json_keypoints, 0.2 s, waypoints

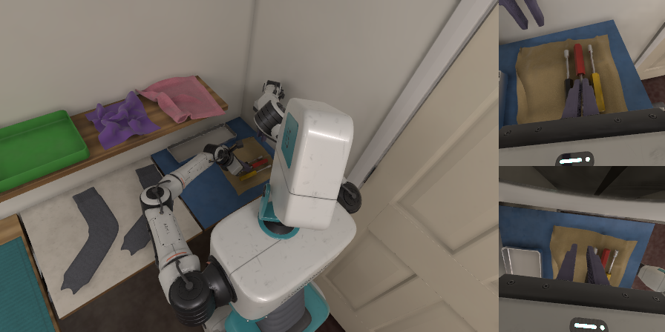R 540 -371 96, 1 0 -100, -100 -1 -1, 21. L 467 -246 25, -3 -67 -74, -100 4 0, 5. Base. Camera -114 309 1020, 45 -44 -77, -58 -80 12
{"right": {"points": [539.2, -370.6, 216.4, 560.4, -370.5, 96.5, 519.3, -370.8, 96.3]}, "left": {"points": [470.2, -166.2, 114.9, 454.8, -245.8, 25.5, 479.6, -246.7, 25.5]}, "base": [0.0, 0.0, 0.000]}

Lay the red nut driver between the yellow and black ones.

{"right": {"points": [539.5, -370.5, 216.1, 560.7, -370.4, 96.2, 519.5, -370.7, 96.0]}, "left": {"points": [470.9, -165.0, 109.0, 450.0, -244.6, 19.8, 485.8, -246.0, 19.9]}, "base": [0.0, 0.1, 0.000]}
